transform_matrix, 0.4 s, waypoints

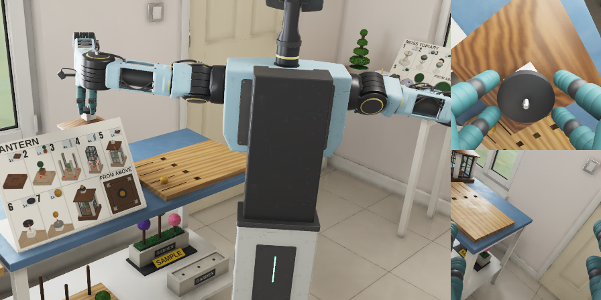R 490 -313 317, 30 95 -12, 88 -22 43, 112, tips 19 -66 131, 19 66 131, -19 66 131, -19 -66 131. L 347 625 257, 0 0 -100, 99 16 0, 45, tips 19 31 130, 19 -30 131, -19 -31 131, -19 32 130. Base. Camera -1341 139 879, 91 1 -41, 3 -100 5
right matrix: -0.378 0.876 0.300 0.490 0.238 -0.221 0.946 -0.313 0.895 0.429 -0.125 0.317; gripper: 0.112; thumb: 0.019 -0.066 0.131; index: 0.019 0.066 0.131; middle: -0.019 0.066 0.131; ring: -0.019 -0.066 0.131
left matrix: -0.163 0.987 -0.003 0.347 0.987 0.163 0.003 0.625 0.003 -0.003 -1.000 0.257; gripper: 0.045; thumb: 0.019 0.031 0.130; index: 0.019 -0.030 0.131; middle: -0.019 -0.031 0.131; ring: -0.019 0.032 0.130
base: 0.000 0.000 0.000

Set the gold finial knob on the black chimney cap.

right matrix: -0.378 0.876 0.300 0.490 0.237 -0.222 0.946 -0.313 0.895 0.428 -0.123 0.317
left matrix: -0.181 0.984 -0.004 0.349 0.984 0.181 0.002 0.626 0.003 -0.003 -1.000 0.284; gripper: 0.028; thumb: 0.018 0.021 0.131; index: 0.019 -0.020 0.132; middle: -0.019 -0.020 0.132; ring: -0.019 0.021 0.131
